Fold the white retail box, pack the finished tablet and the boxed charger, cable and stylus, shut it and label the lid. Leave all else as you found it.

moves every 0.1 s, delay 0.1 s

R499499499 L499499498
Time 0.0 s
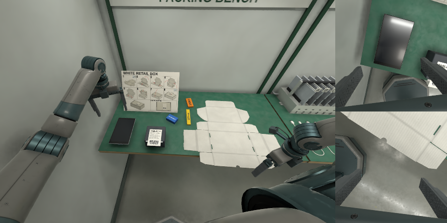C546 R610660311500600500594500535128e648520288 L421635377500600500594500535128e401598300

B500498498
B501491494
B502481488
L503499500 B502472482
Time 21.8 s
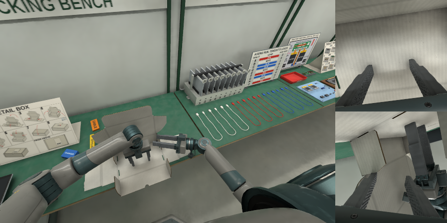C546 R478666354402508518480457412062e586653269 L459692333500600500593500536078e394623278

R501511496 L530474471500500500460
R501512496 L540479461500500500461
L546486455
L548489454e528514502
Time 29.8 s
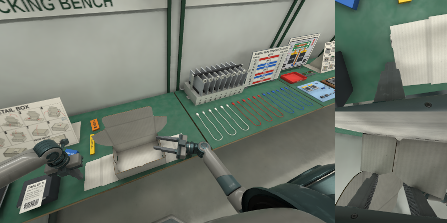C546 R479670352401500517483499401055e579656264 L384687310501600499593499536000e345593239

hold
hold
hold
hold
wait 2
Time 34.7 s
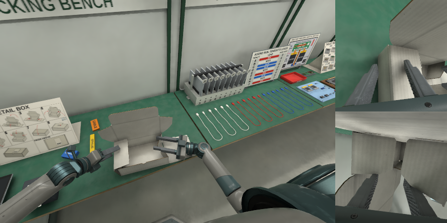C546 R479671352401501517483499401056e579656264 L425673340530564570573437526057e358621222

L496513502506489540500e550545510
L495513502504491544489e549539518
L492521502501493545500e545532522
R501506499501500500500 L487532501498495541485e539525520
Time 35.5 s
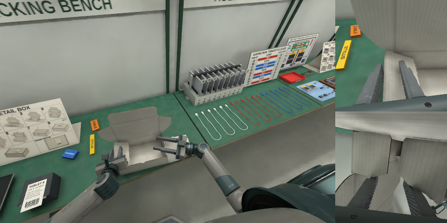C546 R477671354402500518482499402055e575657267 L425673344477550583594491532036e380642229

R495502504500500500500
L495504503496499501504
hold
hold
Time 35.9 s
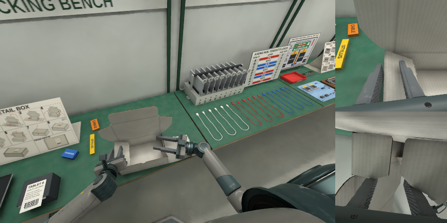C546 R478670352402501517483498402056e579656264 L427672342481551584594485531039e381641225

R501505499 L496502501498501498500
R501508498501499502500 L497501503498504495500e486488501
L497501506498504494500
R501508498501499501500 L499501509498503496500
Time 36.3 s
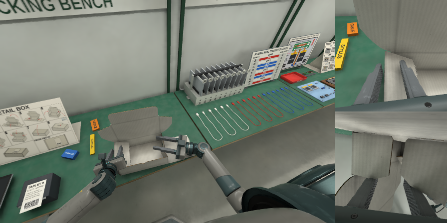C546 R478671352401500517483498402056e578656264 L426672343485553583594482529038e378639225

L501502510497502498500
L503502511497501499500
L505503510497501499500
L506504509497501498500
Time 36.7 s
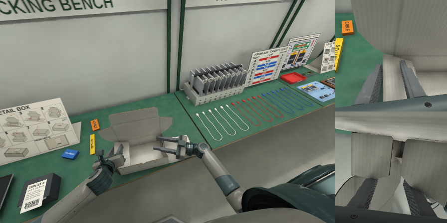C546 R478671353401500517483498401056e578656265 L426673345488555582594480527039e377638228

L504503507
L503502504
hold
hold
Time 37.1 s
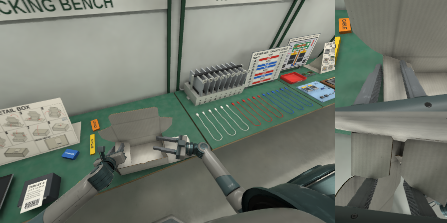C546 R478671353401500517483498401056e578656265 L427673348489558581594479527039e378638231

L505501502
L507501503
R502508498 L508502503
L509503503
L509506503500501501500
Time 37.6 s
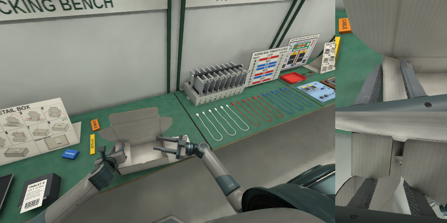C546 R478671353401500517483498401056e578656265 L428674348488558581594480528040e379639232

L509511503499501503500
L509515503498501506500e508504508
L509518503497502507500
L508516502497502505496
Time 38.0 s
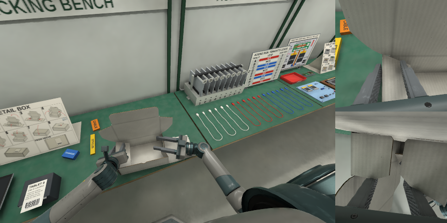C546 R479671353401500517483498401056e578656265 L428675349485557581594484529041e381640233

L508516502497502502508
L507515501
hold
hold
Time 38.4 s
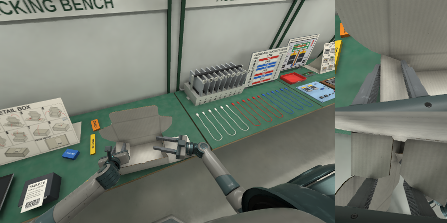C546 R478671353401500517483498401056e578656266 L429675350483557581595489528043e382640235

hold
hold
R502507499502500500500 L500507500498501497500
R502506499503500500500 L495500498499501494500
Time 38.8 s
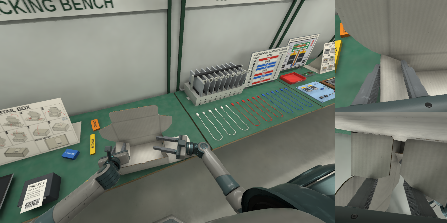C546 R478671353401500517483498401056e578657266 L429675349483557581595489527043e381640234

L493494497499501492500
L493490497500500492500
L494489497501500495500
L498493498
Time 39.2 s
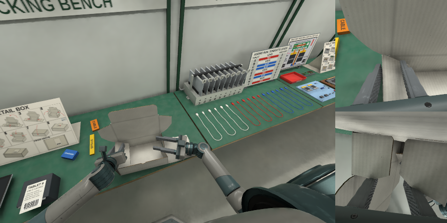C546 R478671352401500517483499402056e578656264 L427674348489558581594481527039e377637230

L501497499
hold
L502500500
hold
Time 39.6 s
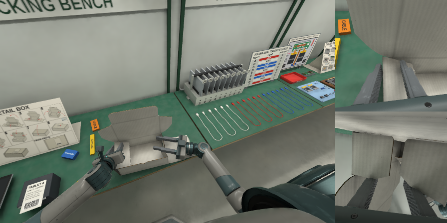C546 R478671352401500517483499401056e578656264 L426673348490557581594479526039e377637230

R501499500500500500500 L501499500
hold
hold
R500500499 L500499499
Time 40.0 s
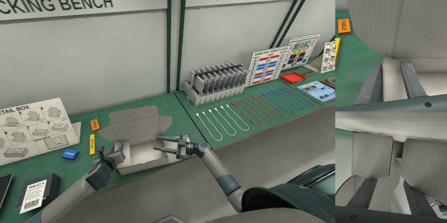C546 R479671352401501517483498401056e579656264 L427673347490558581594479526040e377637230

hold
hold
L500500499
hold
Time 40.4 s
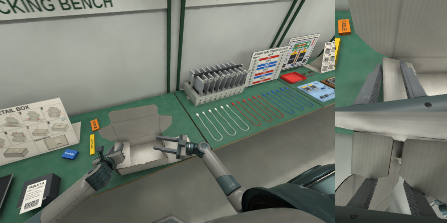C546 R479670352401500517483499401056e579656264 L427672347490557581594479526039e377637230

L502500500501500500500
L504500500502501499500
L507500501
L508501501
L507505501500500501500
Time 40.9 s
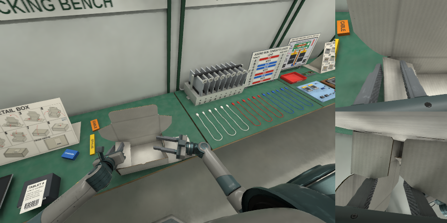C546 R479671352401500517483499401056e579656264 L428672348491556582594478525039e378638229

L505510500500500503500
L504515500499500505500
L502517500498500507500
L502515500498500506500
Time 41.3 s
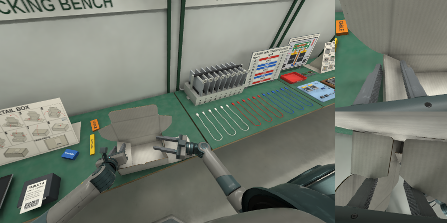C546 R478671352401500517483499401056e579656264 L429675348489556582595481525040e380639230

hold
hold
hold
hold
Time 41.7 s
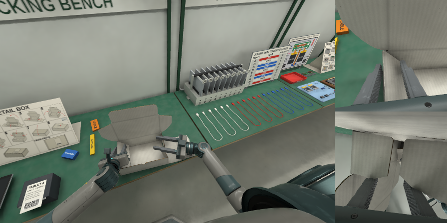C546 R478670352401500517483499401056e579656264 L429678348486556582596486526040e382641230

hold
L501505500499500503500
L500510500498500507500
L497514499497500510500e505501509
L493515498496501511492e502500508
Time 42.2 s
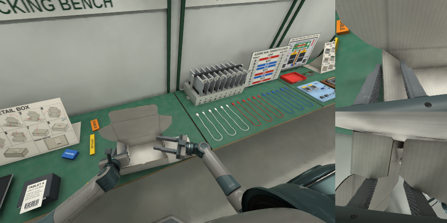C546 R478671352401500517483499401056e579656264 L429679348485556581596489526040e383641231

L490514498497500509500e499498504
L489512497498500505500e498499499
L491510497
L492507497
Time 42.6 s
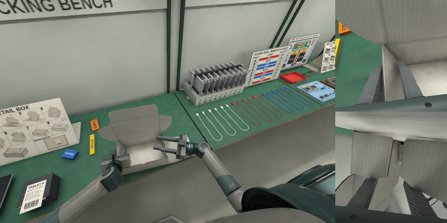C546 R478671352401500517483499401056e578656264 L427684348479557580597499525032e383641232

L495502498
L496497498499500501476
L496494499
L496491499
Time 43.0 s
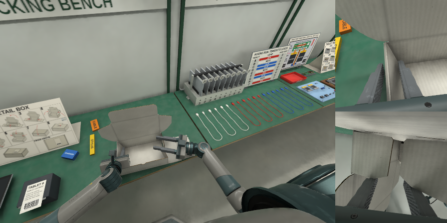C546 R478670352401500517483499401056e578656264 L425684347479557579597500526014e382641232

L500492500500500500500
hold
hold
hold
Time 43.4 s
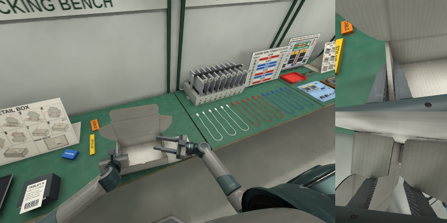C546 R478670352401500517483499401056e579656264 L425683347479558579597500526011e382640232

hold
hold
hold
L500507499
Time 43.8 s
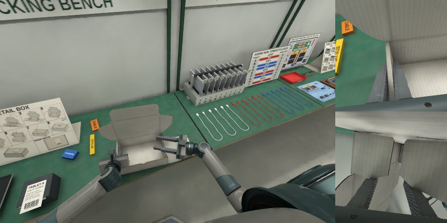C546 R478670352401500517483499401056e579656264 L425682347478557579597501526011e382640232

L500515499
L501521499
L501523499e505504497
L502527499e506504498
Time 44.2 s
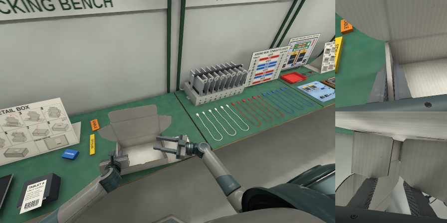C546 R478671352401500517483499401056e579656264 L425685348479557580597500526010e383641231

L502531498e506505498
L502529499
hold
hold
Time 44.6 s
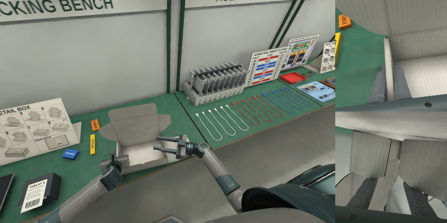C546 R478671353401500517483499401056e578656266 L425688348479562576597500526010e382641235

hold
hold
hold
R499483501 L501519503509500501505
R500467501501499499460 L501518503
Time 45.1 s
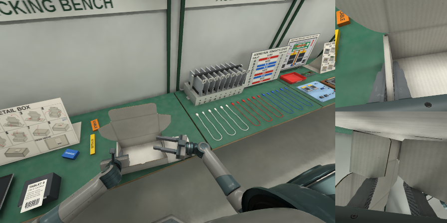C546 R478670353401500517483499401056e578656266 L425689348479563575597501526010e382640236

R512466503506494495460 L501513503
R525481504511487490460 L500508502
R534499504517479484483 L500503502
R535510503521474481500 L499498502
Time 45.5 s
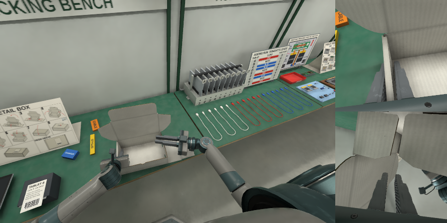C546 R483662353401506509491507401016e588652273 L426689348481563575597500524015e382640234

R535515501524471478500 L499497502
R535517500525471477500
R536518500526470476500
R537519501526470476500
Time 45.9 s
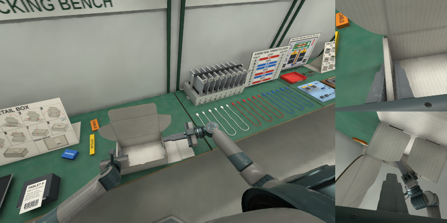C546 R492666353404526487521528406000e596645287 L426687347481561577597499525015e382640232

R538519503526470476500
R539519504525470476500 L500503500504499501485
R539518505525471476500
R539518506525471476500 L500504499
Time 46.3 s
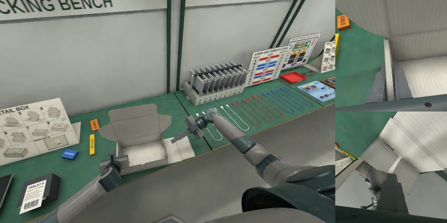C546 R506673354426559469562543434000e602632305 L425687347480560578597499525009e382641232

R540517507525471476500
R540517508525470476500 L500504499503499501500
R540516510525470476500
R540515510526470476500
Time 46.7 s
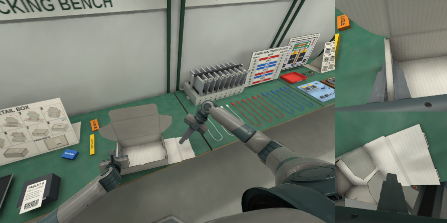C546 R518679356455584469588537471000e605624314 L425687347480560578597500525009e382641232

R540514511526471476500
R539514512525472477500
R534520511522474479500
R528525510518478483500
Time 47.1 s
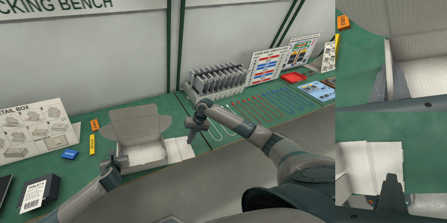C546 R530683360483597484598518505000e607620317 L425687347480560578597500525009e382641232

R518522506512486489500
R510513503507493494500
hold
hold
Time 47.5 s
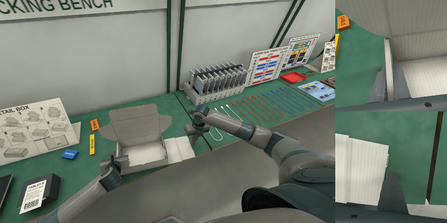C546 R537690363499600499597501526000e608619316 L425687347480560578597500525009e382641232

hold
hold
R498505496500501500500
R497510492500502500500
R493511491
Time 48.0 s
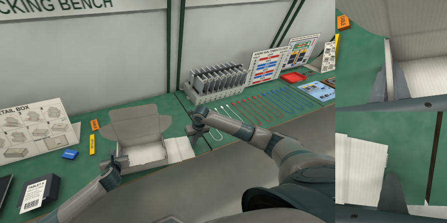C546 R537691362500600500597500526000e608619316 L425687347480560578597500525009e382641232

R491506493
R491502496
R493500497
R494497497
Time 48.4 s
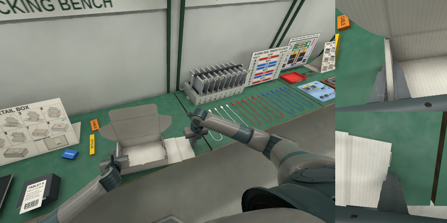C546 R535693361501600500597499524000e606621315 L425687347480560578597500525009e382641232

R494494497500500501500
R494489497
R493483497500500502500
R489477496499500504500
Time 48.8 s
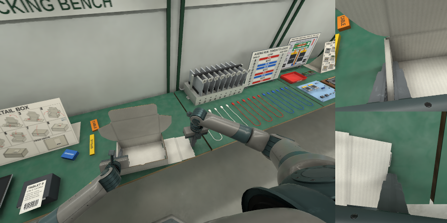C546 R535691361501600500597499524000e606621316 L425687347480560578597500525009e382641232

R484472495499500508500
R478471494500500516500
R472473492502500525500
R465478490505502533500
